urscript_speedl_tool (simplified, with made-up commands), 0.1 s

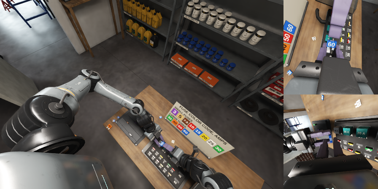R 147 748 58, -49 71 51, 49 70 -51, 21. L 116 781 91, 50 71 -50, -71 0 -70, 28. Base. Camera 894, 0 88 48, 100 0 0

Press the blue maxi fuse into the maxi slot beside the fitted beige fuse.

right: speedl(in_tool([0.013, -0.002, 0.058, 0.00, 0.00, 0.00]), a=5)
right: rq_move(199)
left: speedl(in_tool([0.000, 0.000, 0.000, 0.00, 0.00, 0.00]), a=5)
left: rq_move(206)
set_base([0.000, 0.000, 0.00])
